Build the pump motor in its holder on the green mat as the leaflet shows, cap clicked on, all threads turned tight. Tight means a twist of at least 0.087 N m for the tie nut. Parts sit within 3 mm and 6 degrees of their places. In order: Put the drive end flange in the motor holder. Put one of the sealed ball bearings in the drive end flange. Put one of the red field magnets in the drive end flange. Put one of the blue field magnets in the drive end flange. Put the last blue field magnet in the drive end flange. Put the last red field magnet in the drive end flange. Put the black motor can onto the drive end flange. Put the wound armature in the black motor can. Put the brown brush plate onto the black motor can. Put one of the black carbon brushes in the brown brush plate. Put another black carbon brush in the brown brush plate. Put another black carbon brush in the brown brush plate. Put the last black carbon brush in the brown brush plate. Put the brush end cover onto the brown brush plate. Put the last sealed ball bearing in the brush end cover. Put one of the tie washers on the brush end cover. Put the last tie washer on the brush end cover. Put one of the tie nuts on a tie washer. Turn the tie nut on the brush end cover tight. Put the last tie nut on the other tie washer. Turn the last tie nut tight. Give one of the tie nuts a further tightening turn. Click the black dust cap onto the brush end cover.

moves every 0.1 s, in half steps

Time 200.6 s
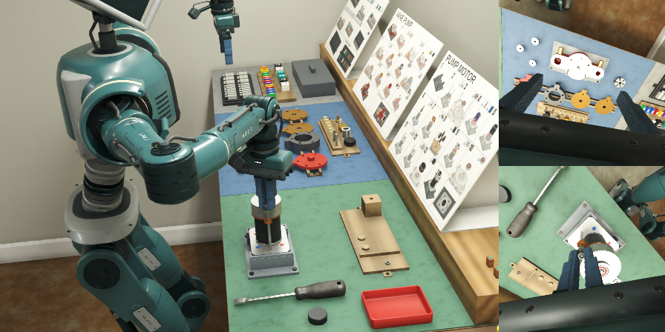C527 R494671548499600500419499558009e457613483 L472635707501600501485499599110e402584736

R500500500500620500500
R499500498500620500500
R499500498498622501500
R500500500498622501500e503494501
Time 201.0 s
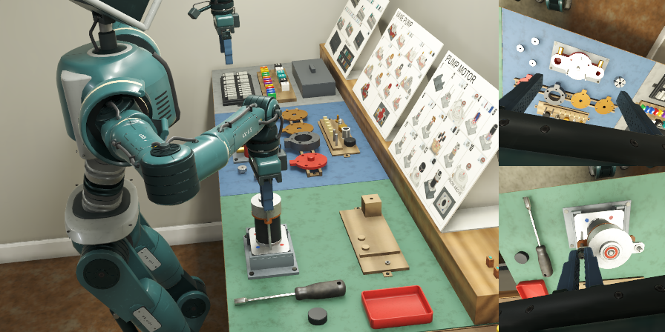C527 R494671548499600499492500600009e457613483 L472635707501600501485500599110e402584735

R500500500500622500500
R500500500500620500500
R498500501500620500500
R498500501500622500500e497496499
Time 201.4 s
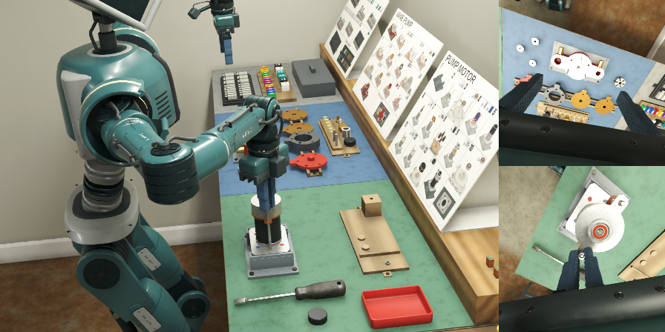C527 R494671548499600500571501570009e457613483 L473635707501600501485499599110e402584735

R500500500500622500500
R500500500500620500500
R500500500500612500500
R500500500500572500500
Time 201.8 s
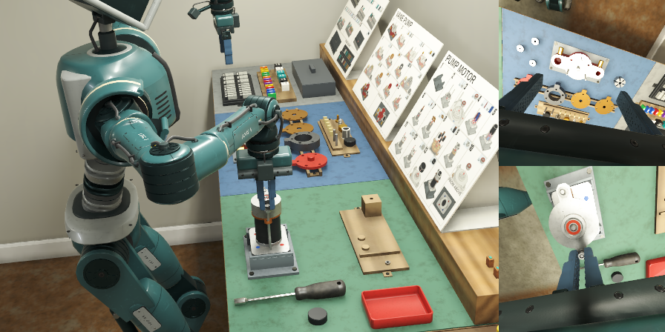C527 R494671548499600500600501496009e457613483 L472635707501600501485499599110e402584735

R500500500500528500500
hold
hold
R500500500500500500507
hold
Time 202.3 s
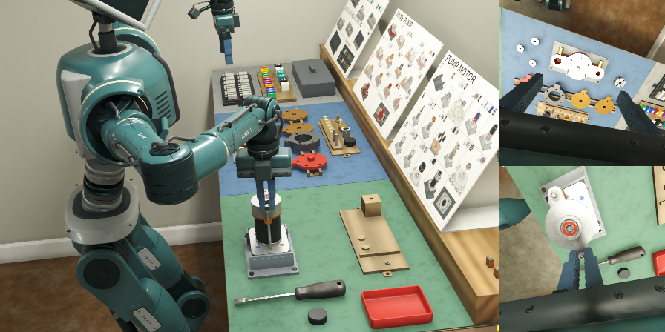C527 R494671548499600500600501491010e457613483 L472635707501600501485499599110e402584735

hold
hold
R500500500500492500500
R500500500500452500500
